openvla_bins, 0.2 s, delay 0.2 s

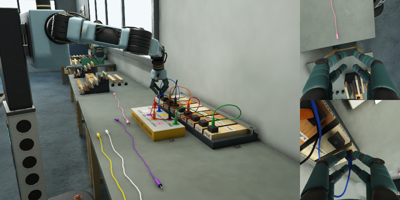R 54 -52 1370, 8 83 56, -98 -3 17, 14, tips 19 -15 131, 19 15 131, -19 9 130, -19 -8 129. L -329 -264 1674, 3 98 19, -99 6 -14, 14, tips 19 15 131, 19 -15 131, -19 -15 131, -19 15 131. Base. Camera 419, -2 -96 -27

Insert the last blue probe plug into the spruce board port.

128 122 126 128 128 128 32 128 128 128 128 128 128 128 128 128 128 128 128 128 128 128 128 128 128 31 128 128 128 128 128 128 128 128 128 128 128 128 128 128 128
